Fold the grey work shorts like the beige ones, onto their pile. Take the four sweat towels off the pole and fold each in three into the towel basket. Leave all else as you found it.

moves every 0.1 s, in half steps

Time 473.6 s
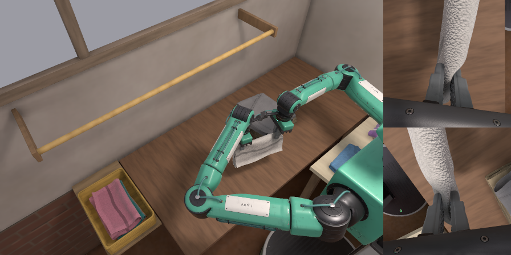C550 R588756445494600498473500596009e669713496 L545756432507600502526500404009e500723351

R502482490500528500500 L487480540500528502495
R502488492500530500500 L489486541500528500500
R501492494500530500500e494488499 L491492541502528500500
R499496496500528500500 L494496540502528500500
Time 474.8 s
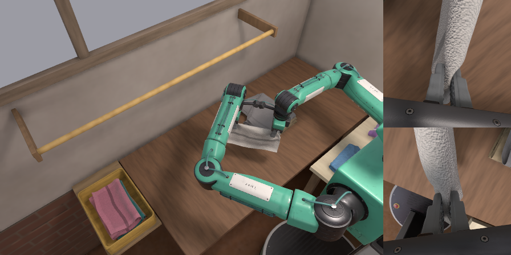C550 R584754446494600502531500595009e665710495 L541754461507600498469500405009e508719376

R500498502500510500500 L503498515500510500500
hold
hold
hold
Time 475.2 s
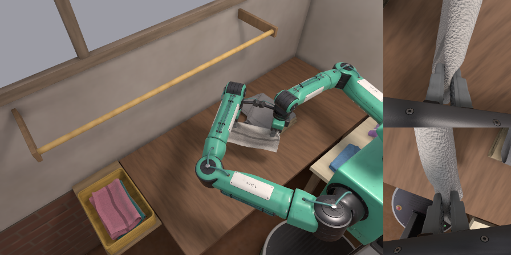C550 R584754446494600502534500594009e665710495 L541754462507600497466500406009e509719378

hold
hold
hold
hold
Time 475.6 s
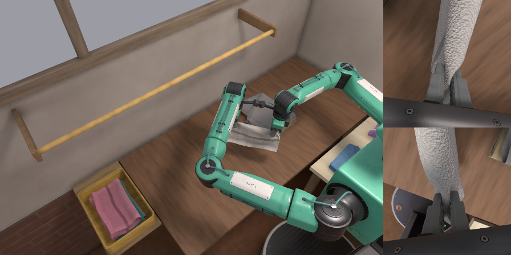C550 R584754446494600502534500594009e665710495 L541754462507600497466500406009e509719378

hold
B500501500
B500506500
B499514499
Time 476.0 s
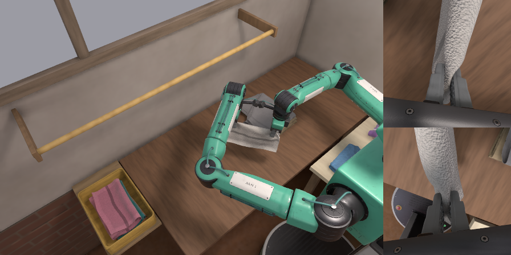C550 R584754446494600502534500594009e664710495 L541754461507600497466500406009e509719377

B499522499
B499529499
B499536498
L498498498 B498543498
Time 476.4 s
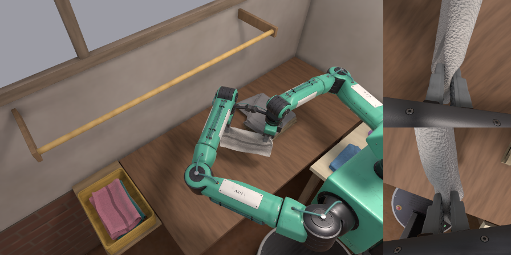C550 R573754438494600502534500594009e655710487 L530754454507600497466500406009e499719371

B498549498
B498555498
B498560497
B498563497
